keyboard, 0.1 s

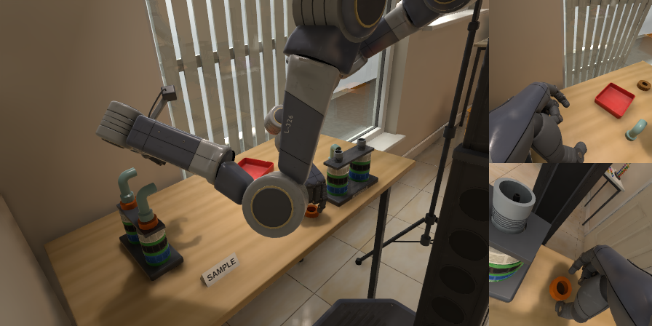R 132 498 692, 0 100 0, 50 0 -86, 32, tips 15 14 124, 15 79 125, 6 43 74, -10 40 66, -22 39 60. L -173 332 683, 52 80 31, 51 0 -86, 43, tips 15 -7 120, 15 -86 120, 6 -43 74, -10 -40 66, -21 -39 60. Base. Camera 534, -4 46 89, 100 9 0

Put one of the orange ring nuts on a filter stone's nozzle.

R> f5
